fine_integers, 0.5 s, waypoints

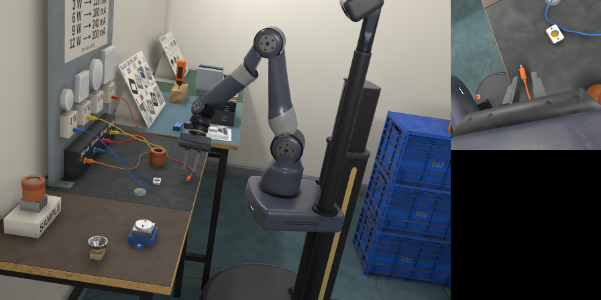R 398 -18 37, 18 48 -86, 95 -32 1, 26. Base. Camera 595 1465 704, -19 -91 -36, -98 16 13
39832,-1848,3695,-22493,-16141,-6352,2590,0,0,0

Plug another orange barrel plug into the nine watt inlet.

39614,-482,1697,-22496,-16138,-6354,2590,-4,-8,-1
